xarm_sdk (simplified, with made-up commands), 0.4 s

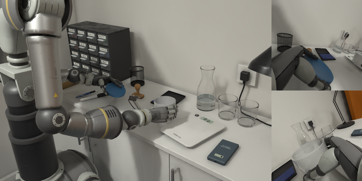R 476 -314 75, 84 43 -34, 50 -85 15, 81, tips 12 -5 104, 17 93 101, 3 87 106, -11 84 103, -23 84 88. L 455 -25 90, 7 -84 -53, -99 1 -14, 81, tips 13 7 104, 16 -75 108, 2 -97 104, -10 -83 102, -23 -83 88. Camera -360 -1010 658, 63 65 -41, 70 -71 -5
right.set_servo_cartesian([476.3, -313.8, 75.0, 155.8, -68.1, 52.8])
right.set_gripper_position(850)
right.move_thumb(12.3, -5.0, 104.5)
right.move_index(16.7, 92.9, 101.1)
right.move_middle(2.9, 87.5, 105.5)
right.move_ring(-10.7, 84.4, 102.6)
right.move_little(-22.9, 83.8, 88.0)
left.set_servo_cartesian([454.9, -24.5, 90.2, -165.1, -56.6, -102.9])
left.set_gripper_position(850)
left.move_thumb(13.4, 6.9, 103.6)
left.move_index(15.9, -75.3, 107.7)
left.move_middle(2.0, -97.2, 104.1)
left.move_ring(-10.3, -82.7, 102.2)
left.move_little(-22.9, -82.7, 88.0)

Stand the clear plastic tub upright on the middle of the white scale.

right.set_servo_cartesian([491.4, -399.3, 68.3, 155.8, -68.1, 40.6])
right.set_gripper_position(709)
right.move_thumb(11.6, 16.5, 106.5)
right.move_index(17.4, 90.0, 102.1)
right.move_middle(2.2, 69.8, 105.5)
right.move_ring(-9.5, 81.1, 103.2)
right.move_little(-23.5, 84.3, 87.9)
left.set_servo_cartesian([454.8, -22.3, 52.2, -167.8, -62.7, -90.0])
left.set_gripper_position(696)
left.move_thumb(11.9, -2.8, 104.7)
left.move_index(13.9, -79.3, 106.7)
left.move_middle(5.3, -72.0, 107.0)
left.move_ring(-10.3, -83.0, 102.2)
left.move_little(-23.0, -82.7, 88.0)
